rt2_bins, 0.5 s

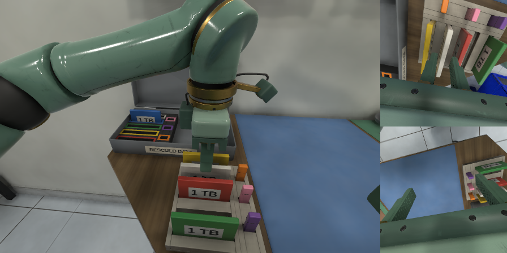R 377 -165 231, 0 0 -100, 0 100 0, 110. L 533 0 95, 0 0 -100, -100 -2 0, 24. Base. Head 6 34. Camera 317 9 317, 82 8 -56, 10 -100 0

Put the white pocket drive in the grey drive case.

0 128 128 128 128 128 128 0 128 128 115 128 128 128 200 128 128 128 128 128
